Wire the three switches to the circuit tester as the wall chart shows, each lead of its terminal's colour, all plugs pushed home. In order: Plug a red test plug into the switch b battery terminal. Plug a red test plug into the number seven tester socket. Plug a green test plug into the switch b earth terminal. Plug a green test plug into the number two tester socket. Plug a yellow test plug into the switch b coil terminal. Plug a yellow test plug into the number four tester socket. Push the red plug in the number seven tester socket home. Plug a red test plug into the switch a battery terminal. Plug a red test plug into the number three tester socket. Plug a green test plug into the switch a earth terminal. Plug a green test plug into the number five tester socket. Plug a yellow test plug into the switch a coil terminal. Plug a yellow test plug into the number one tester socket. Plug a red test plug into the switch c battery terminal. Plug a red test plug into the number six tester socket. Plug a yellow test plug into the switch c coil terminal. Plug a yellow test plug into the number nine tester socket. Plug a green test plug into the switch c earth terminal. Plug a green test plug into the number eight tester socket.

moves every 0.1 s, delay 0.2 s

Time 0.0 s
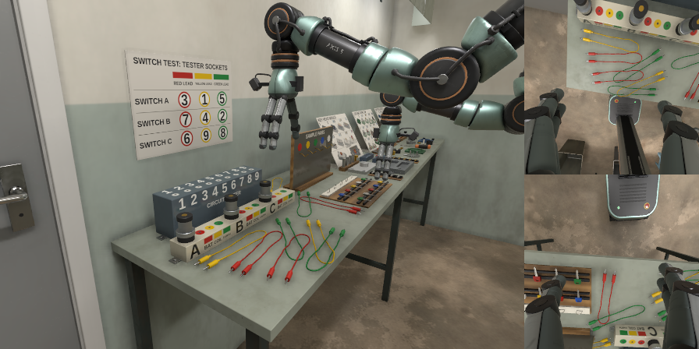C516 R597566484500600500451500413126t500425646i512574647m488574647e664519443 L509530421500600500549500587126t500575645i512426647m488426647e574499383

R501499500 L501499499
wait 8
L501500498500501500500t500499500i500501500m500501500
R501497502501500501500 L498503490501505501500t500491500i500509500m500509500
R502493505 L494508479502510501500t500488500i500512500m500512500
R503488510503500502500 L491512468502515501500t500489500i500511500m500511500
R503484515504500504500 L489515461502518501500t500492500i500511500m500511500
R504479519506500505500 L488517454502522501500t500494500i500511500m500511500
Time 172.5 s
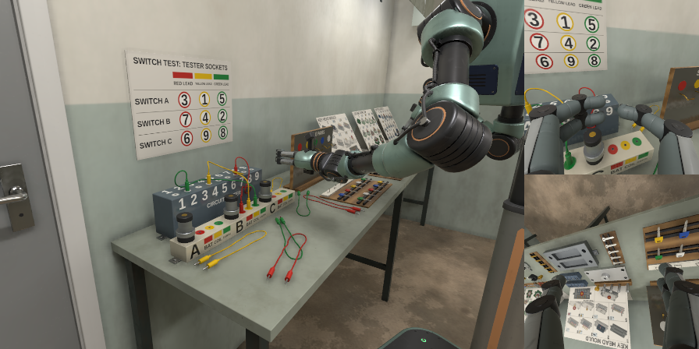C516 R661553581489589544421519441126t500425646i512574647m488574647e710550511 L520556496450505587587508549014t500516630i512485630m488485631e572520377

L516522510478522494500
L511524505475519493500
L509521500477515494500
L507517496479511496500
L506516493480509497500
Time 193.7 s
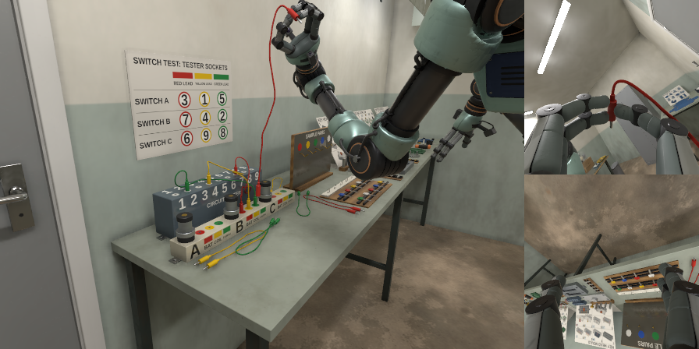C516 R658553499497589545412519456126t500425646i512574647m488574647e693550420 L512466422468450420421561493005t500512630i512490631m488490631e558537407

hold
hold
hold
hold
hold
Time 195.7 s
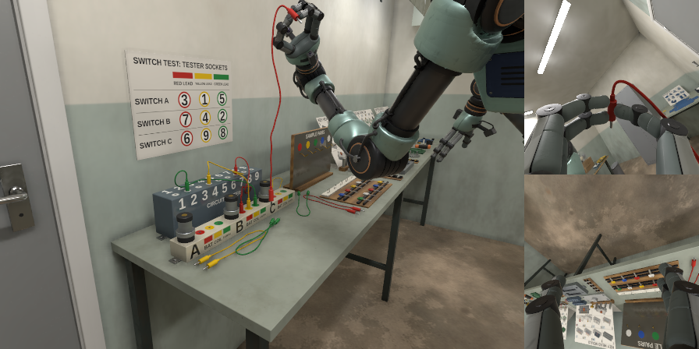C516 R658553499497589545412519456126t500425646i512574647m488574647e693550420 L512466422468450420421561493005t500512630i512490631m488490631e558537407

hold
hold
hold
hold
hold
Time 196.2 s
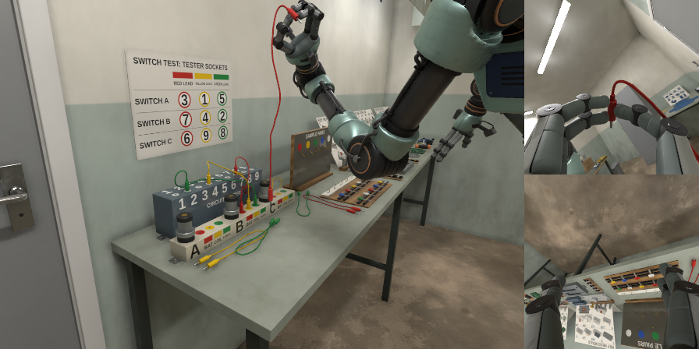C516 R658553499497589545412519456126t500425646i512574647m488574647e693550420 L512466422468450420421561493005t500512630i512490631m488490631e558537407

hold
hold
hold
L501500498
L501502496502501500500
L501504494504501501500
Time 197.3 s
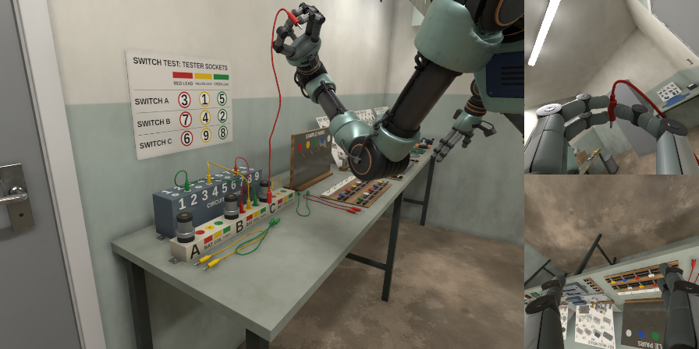C516 R658553499497589545412519456126t500425646i512574647m488574647e693550420 L512470418467458415420560501005t500512630i512490631m488490631e559538406

L501514486507503503500
L502515485506503503500
L502517485505504503500
L501519486504505504500
L499523487503506505500
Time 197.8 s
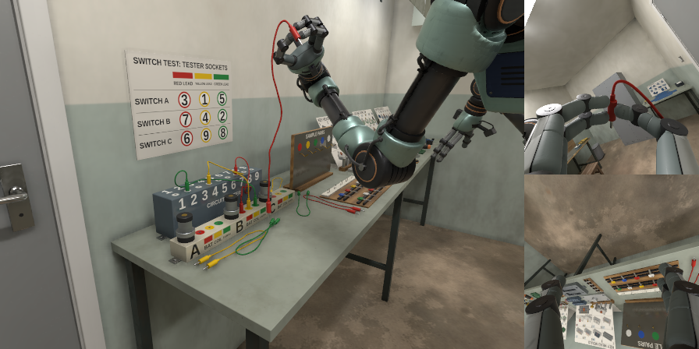C516 R658553499497589545412519456126t500425646i512574647m488574647e693550420 L513479411464466413417555513005t500512630i512490631m488490631e561542401

L498529486502507505500
L496537487501510505500
L493549489501513506500
L490557493502516506500
L484561499504518505500
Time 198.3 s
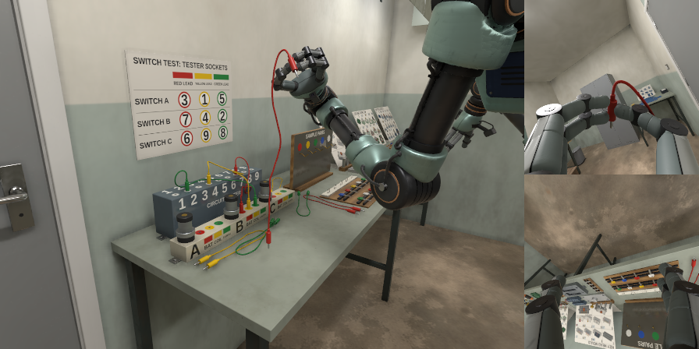C516 R658553499497589545412519456126t500425646i512574647m488574647e693550420 L510500404452465420416545531005t500512630i512490631m488490631e568548385

L478559506508520504500t500483488i500514492m500514492
L473555514511523503500
L472551521513526502500
L472549525514528500500
L474546526515528497500
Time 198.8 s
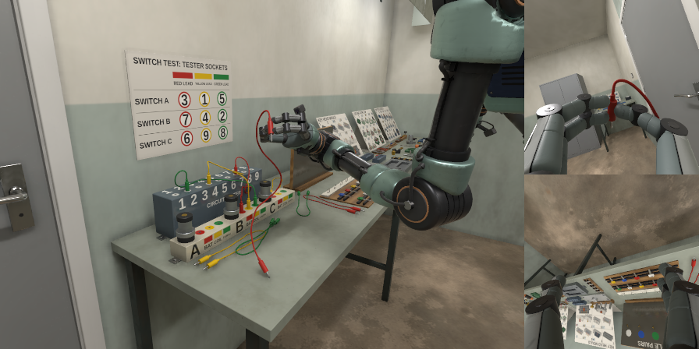C516 R658553499497589545412519456126t500425646i512574647m488574647e693550420 L498528411427471438431533565005t500512630i512490631m488490631e572550374

L475546525515529494500
L475547525515529492500
L474547523514527491500
L470550523514527491500
L467549519512523492500
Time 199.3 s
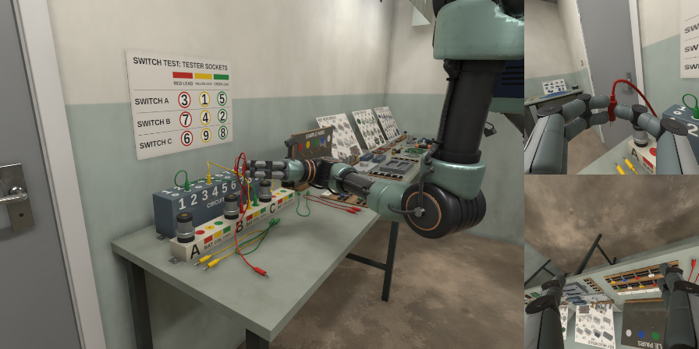C516 R658553499497589545412519456126t500425646i512574647m488574647e693550420 L484555425403492476475516596005t500512630i512490631m488490631e571551367

L464546515509519493500
L462541511506513495500
L463534506503507497500
L468526503
L474520501
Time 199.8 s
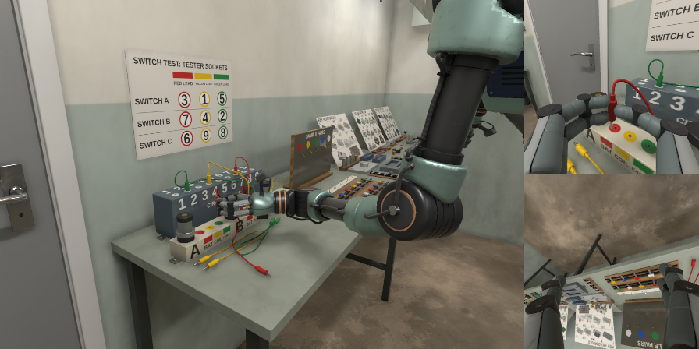C516 R657553499497589545412519456126t500425646i512574647m488574647e693550420 L465579434400503504504503600005t500512630i512490631m488490631e557550364

L481513500
L487508499
L493503499
hold
hold
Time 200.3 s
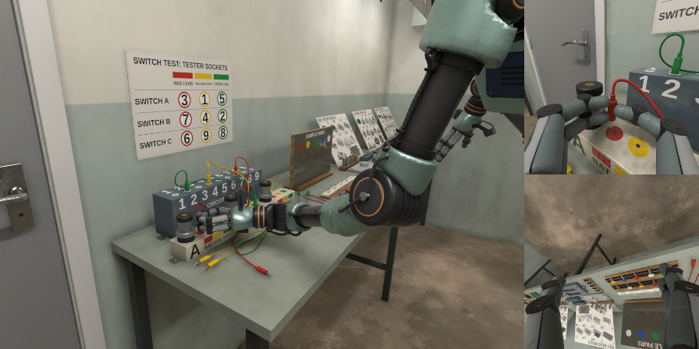C516 R657553499497589545412519456126t500425646i512574647m488574647e693550420 L455586434400504505505503600005t500512630i512490631m488490631e550548370

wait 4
L501499501
hold
hold
hold
L502502501501500502500
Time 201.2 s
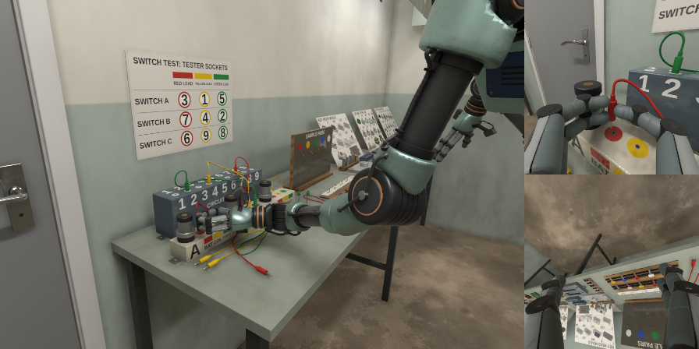C516 R658553499497589545412519456126t500425646i512574647m488574647e693550420 L455586435400504505505503600005t500512630i512490631m488490631e550548371

L503504503503500504500
L503504503
hold
L501501500
L501501499
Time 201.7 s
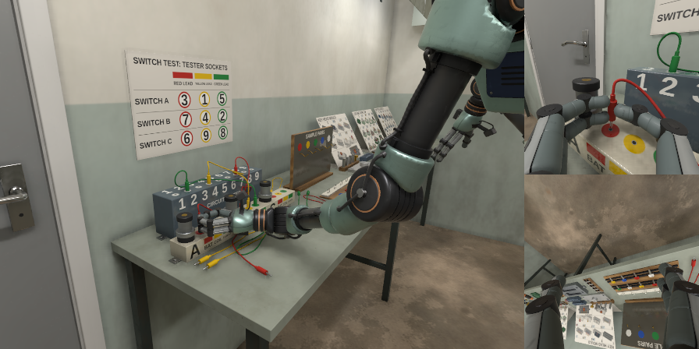C516 R658553499497589545412519456126t500425646i512574647m488574647e693550420 L456588436400501505505500600005t500512630i512490631m488490631e550548374

L501502499
L500502499
hold
L499501499
L498501499
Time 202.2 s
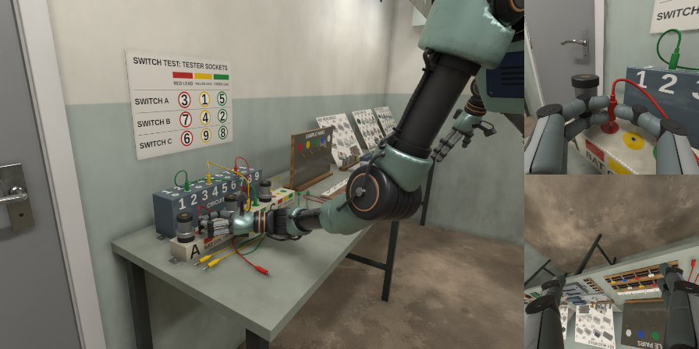C516 R658553499497589545412519456126t500425646i512574647m488574647e693550420 L456589436400500505505500600005t500512630i512490631m488490631e550547375

L498501499
L499502499
hold
L500503499
L500505499
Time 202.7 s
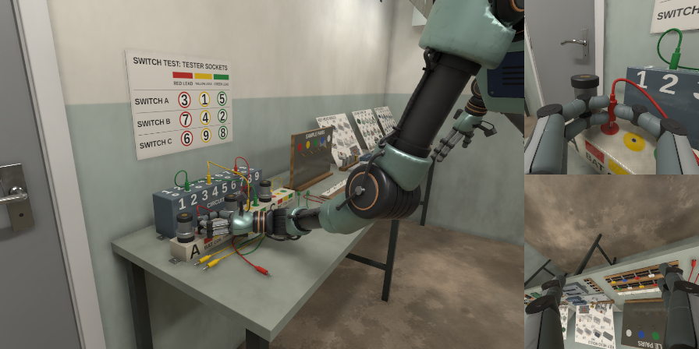C516 R658553499497589545412519456126t500425646i512574647m488574647e693550420 L455589436400500505505501600005t500512630i512490631m488490631e549547376

hold
hold
L500501499
L500498499
L500496499
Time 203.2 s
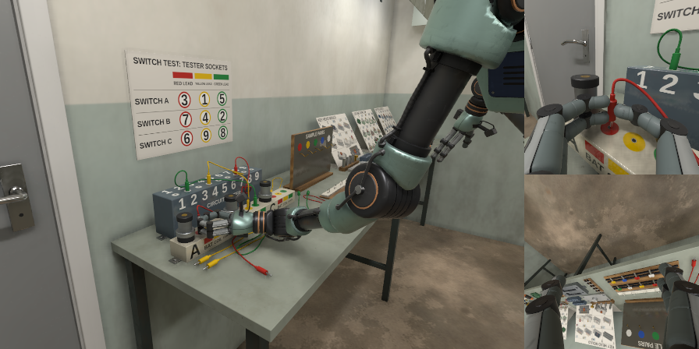C516 R658553499497589545412519456126t500425646i512574647m488574647e693550420 L455589436400500505505500600005t500512630i512490631m488490631e549547376

L500495499
L501495499500496501500
L502496499500492501500
L501497501500494500500
hold
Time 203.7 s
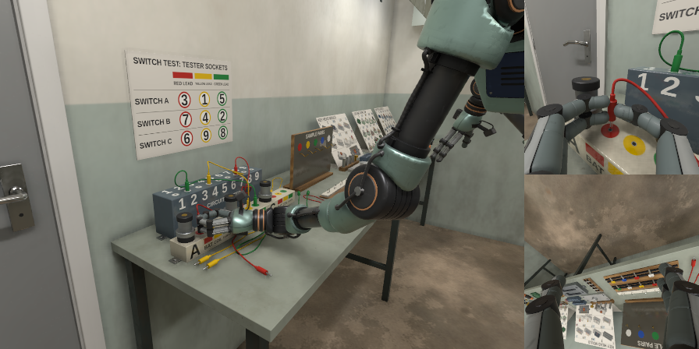C516 R658553499497589545412519456126t500425646i512574647m488574647e693550420 L455588436400500500500501600005t500512630i512490631m488490631e549547378

L500499499
hold
hold
hold
hold
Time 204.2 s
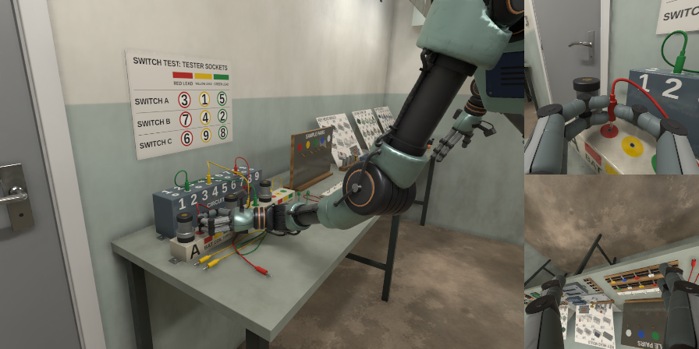C516 R658553499497589545412519456126t500425646i512574647m488574647e693550420 L455588436400501498498501600005t500512630i512490631m488490631e549547379

L501499498499499500500
L501500497
L501501498499500500500
L501502498
L501502499
L501502500
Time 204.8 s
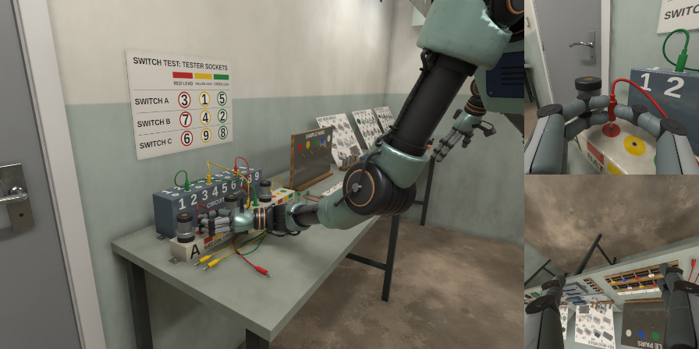C516 R658553499497589545412519456126t500425646i512574647m488574647e693550420 L455588436400501497497502600005t500512630i512490631m488490631e549547379

L500501499
L499501499
L498501499
hold
L500499498
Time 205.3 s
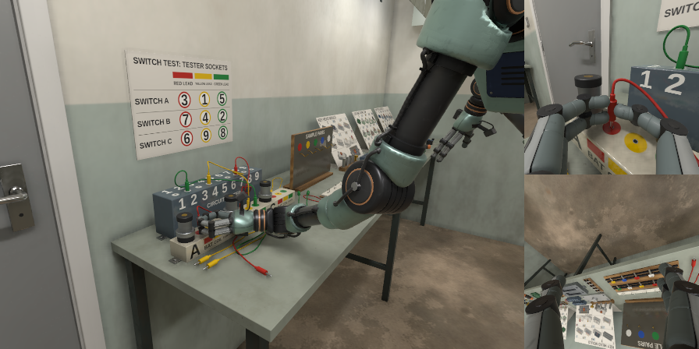C516 R658553499497589545412519456126t500425646i512574647m488574647e693550420 L455589436400501497497502600005t500512630i512490631m488490631e549546380

L502499497
L502499498
L502499499
L501499500
L500499501
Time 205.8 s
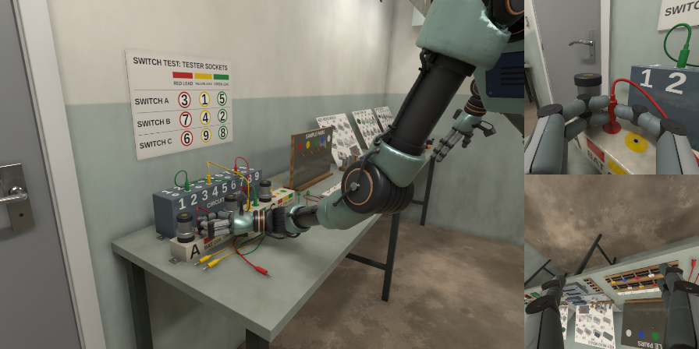C516 R658553499497589545412519456126t500425646i512574647m488574647e693550420 L455590436400501497497502600005t500512631i512490631m488490631e549546380

L500499500
L500500498
L500501498
L501502498
hold
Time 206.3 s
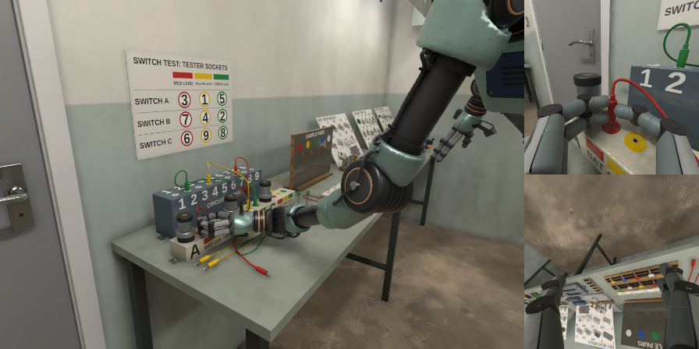C516 R658553499497589545412519456126t500425646i512574647m488574647e693550420 L455590436400501497497502600005t500512631i512490631m488490631e549546380

hold
hold
L501504499
L501508499
L501511499
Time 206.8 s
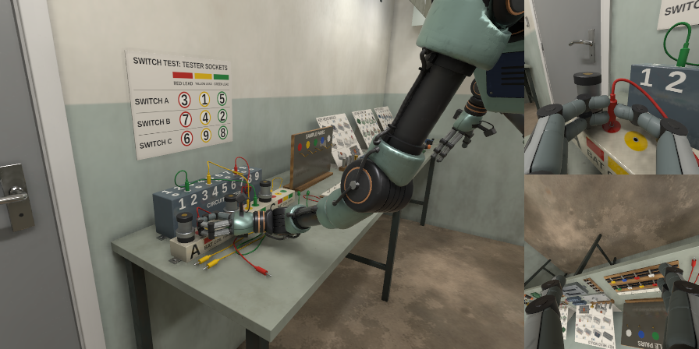C516 R658553499497589545412519456126t500425646i512574647m488574647e693550420 L455591436400500497497502600005t500512631i512490631m488490631e549546381

L500511499
L500512498
L500514498
L500513498
L502513498
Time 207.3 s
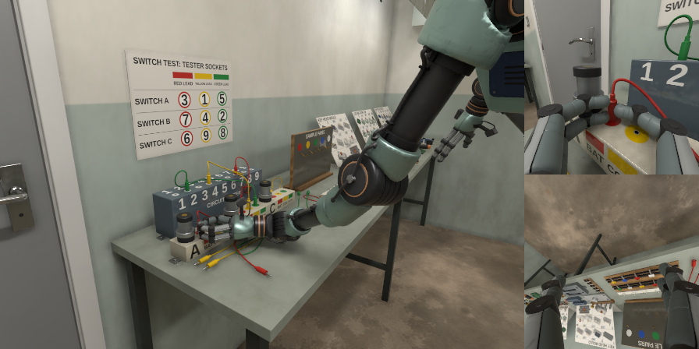C516 R658553499497589545412519456126t500425646i512574647m488574647e693550420 L455593436400499497497502600005t500512630i512490631m488490631e547544386

L501514498
L500513498
L500509498
L500505498
L500502498
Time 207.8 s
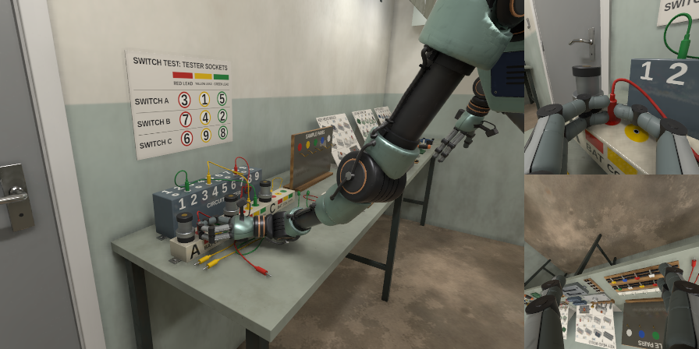C516 R658553499497589545412519456126t500425646i512574647m488574647e693550420 L455593436400500497497503600005t500512631i512490631m488490632e547544386

L500500498
hold
hold
hold
Lt500485489i500513492m500513492
Lt500492493i500506495m500506495
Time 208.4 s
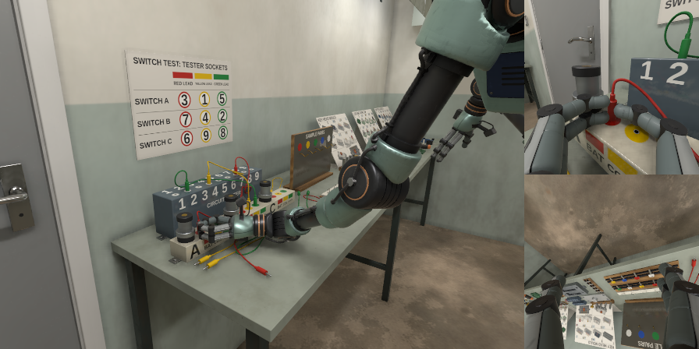C516 R658553499497589545412519456126t500425646i512574647m488574647e693550420 L455593436400501497497503600005t500512631i512490631m488490632e548545383

Lt500501498i500498498m500498498
Lt500504499i500495499m500495499
L501500498t500505500i500495500m500495500
Lm500495501
Lm500495501
